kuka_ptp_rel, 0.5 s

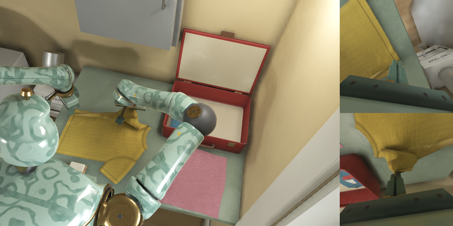R joints 126 28 -120 109 -120 70 -121, 553 -113 116, 41 4 -91, -10 100 0, 3. L joints 97 34 -95 100 117 -100 59, 505 142 41, -1 -1 -100, 62 79 -1, 2. Torso joints 251. Base. Camera -136 -354 1114, 57 8 -81, 25 -96 8

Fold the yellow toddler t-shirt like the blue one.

R: PTP_REL {A1 -2.85, A2 -3.75, A3 0.94, A4 -12.25, A5 6.89, A6 -0.06, A7 -10.41}
R: GRIP(2.5)
L: PTP_REL {A1 -1.22, A2 -3.81, A3 1.65, A4 -12.01, A5 0.54, A6 -0.70, A7 -7.92}
